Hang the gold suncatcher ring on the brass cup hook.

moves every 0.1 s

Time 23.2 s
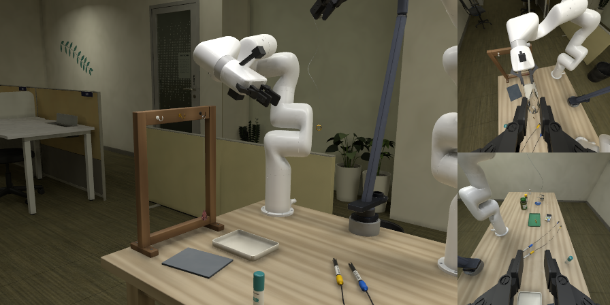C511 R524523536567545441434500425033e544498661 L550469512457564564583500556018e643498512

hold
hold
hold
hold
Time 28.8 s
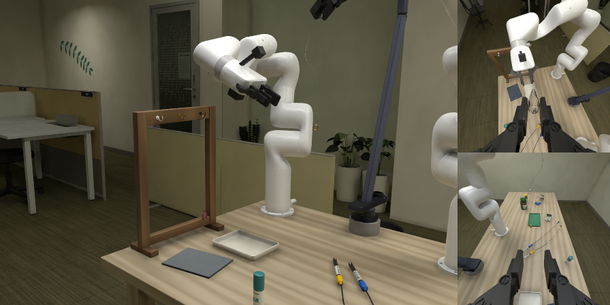C511 R524523537567545441434500425033e544498661 L550469512457564564583500556018e643498512

hold
hold
hold
hold
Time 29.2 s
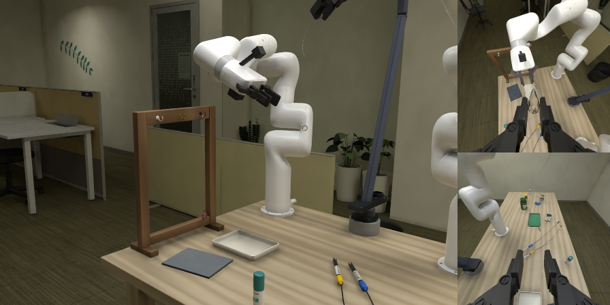C511 R524523537567545441434500425033e544498661 L550469512457564564583500556018e643498512

hold
hold
hold
hold
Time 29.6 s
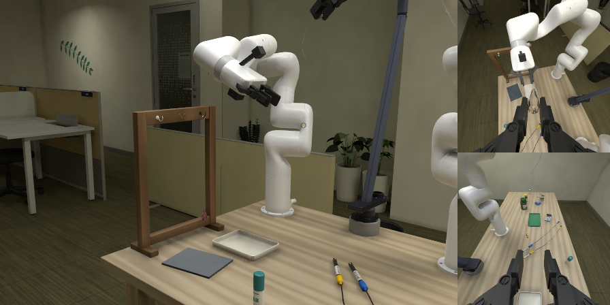C511 R524523536567545441434500425033e544498661 L550469512457564564583500556018e643498512

hold
hold
hold
hold
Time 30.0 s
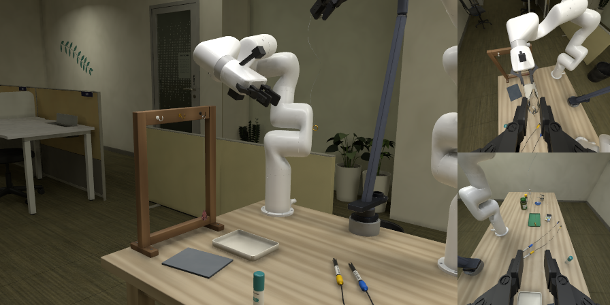C511 R524523537567545441434500425033e544498661 L550469512457564564583500556018e643498512

hold
hold
hold
hold
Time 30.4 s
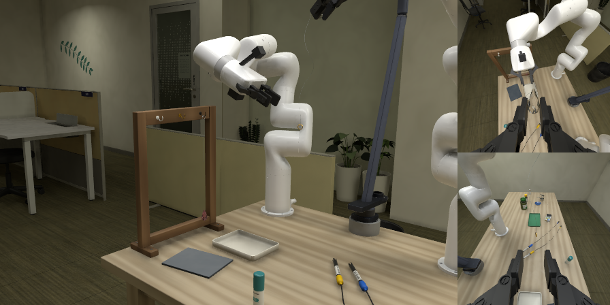C511 R524523537567545441434500425033e544498661 L550469512457564564583500556018e643498512

hold
hold
hold
hold
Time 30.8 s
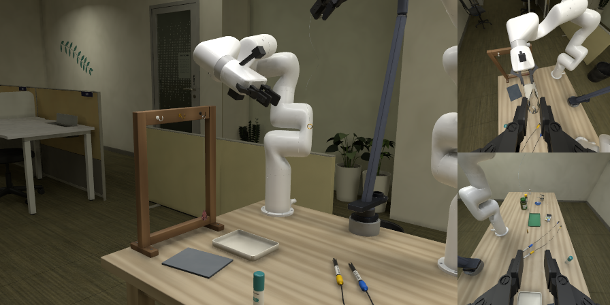C511 R524523537567545441434500425033e544498661 L550469512457564564583500556018e643498512

hold
hold
hold
hold
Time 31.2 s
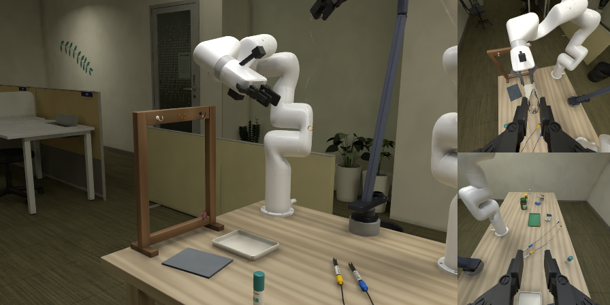C511 R524523537567545441434500425033e544498661 L550469512457564564583500556018e643498512

hold
hold
hold
hold
